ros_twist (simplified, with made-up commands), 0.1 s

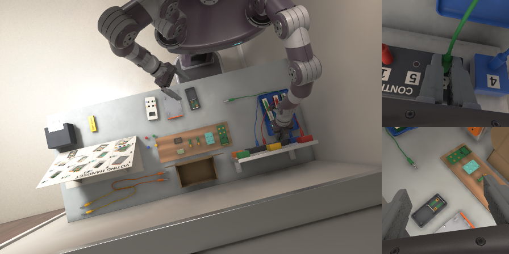R 264 -194 288, 53 57 -63, 82 -52 23, 94. L 576 234 90, 55 0 -84, 0 100 0, 12. Base. Camera 531 -228 1396, -8 3 -100, 23 97 1

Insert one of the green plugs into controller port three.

right_twist: {linear: {x: 0.000, y: 0.000, z: 0.000}, angular: {x: 0.00, y: 0.00, z: 0.00}}
right_gripper: {position: 0.094}
left_twist: {linear: {x: 0.000, y: 0.000, z: 0.000}, angular: {x: 0.00, y: 0.00, z: 0.00}}
left_gripper: {position: 0.026}
cmd_vel: {linear: {x: 0.000, y: 0.000}, angular: {z: 0.00}}
